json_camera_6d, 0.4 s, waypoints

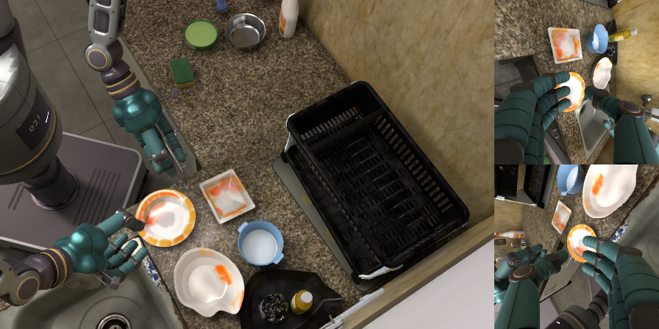R -298 191 1283, 47 -12 87, -35 88 31, 32, tips 0 -34 231, 37 26 234, 0 26 234, -37 26 234. L -221 -3 1395, 40 80 45, 23 39 -89, 32, tips 0 33 230, 37 -27 234, 0 -27 234, -37 -27 234. Camera 1459, 5 -39 -92
{"right": {"position": [-0.298, 0.191, 1.283], "rotation": [0.808, 0.455, -0.375, -0.351, 0.882, 0.314], "gripper": 0.032, "thumb": [0.000, -0.034, 0.231], "index": [0.037, 0.026, 0.234], "middle": [0.000, 0.026, 0.234], "ring": [-0.037, 0.026, 0.234]}, "left": {"position": [-0.221, -0.003, 1.395], "rotation": [0.888, -0.459, 0.032, 0.234, 0.390, -0.890], "gripper": 0.032, "thumb": [0.000, 0.033, 0.230], "index": [0.037, -0.027, 0.234], "middle": [0.000, -0.027, 0.234], "ring": [-0.037, -0.027, 0.234]}}

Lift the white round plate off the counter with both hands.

{"right": {"position": [-0.296, 0.193, 1.345], "rotation": [0.799, 0.563, -0.213, -0.482, 0.810, 0.335], "gripper": 0.017, "thumb": [0.000, -0.021, 0.228], "index": [0.037, 0.021, 0.232], "middle": [0.000, 0.021, 0.232], "ring": [-0.037, 0.021, 0.232]}, "left": {"position": [-0.264, 0.036, 1.431], "rotation": [0.875, -0.438, 0.207, 0.388, 0.377, -0.841], "gripper": 0.036, "thumb": [0.000, 0.034, 0.232], "index": [0.037, -0.031, 0.235], "middle": [0.000, -0.031, 0.235], "ring": [-0.037, -0.031, 0.235]}}
